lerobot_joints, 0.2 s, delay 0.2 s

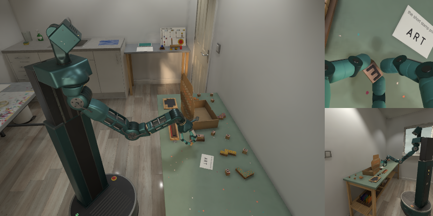R joints -40 39 79 23 -83 104, 544 389 73, 48 5 -88, 32 -94 12, 20, tips 0 -21 152, 10 6 148, -19 11 152. Torso joints 605. Base. Camera 891 -463 929, -46 69 -55, 83 55 -1
{"j1.pos": -39.7, "j2.pos": 38.7, "j3.pos": 78.9, "j4.pos": 23.1, "j5.pos": -83.0, "j6.pos": 103.7, "grip.pos": 13, "thumb_x.pos": 0.0, "thumb_y.pos": -21.4, "thumb_z.pos": 151.8, "index_x.pos": 9.8, "index_y.pos": 5.6, "index_z.pos": 147.9, "middle_x.pos": -19.1, "middle_y.pos": 11.0, "middle_z.pos": 151.6, "t1.pos": 604.6, "forward.pos": 0.0, "left.pos": 0.0, "turn_left.pos": 0.0}

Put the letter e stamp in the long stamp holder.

{"j1.pos": -38.4, "j2.pos": 39.0, "j3.pos": 79.2, "j4.pos": 25.0, "j5.pos": -83.1, "j6.pos": 103.4, "grip.pos": 4, "thumb_x.pos": 0.0, "thumb_y.pos": -14.0, "thumb_z.pos": 148.8, "index_x.pos": 10.2, "index_y.pos": 5.5, "index_z.pos": 147.1, "middle_x.pos": -9.4, "middle_y.pos": 5.8, "middle_z.pos": 146.9, "t1.pos": 604.6, "forward.pos": 0.0, "left.pos": 0.0, "turn_left.pos": 0.0}
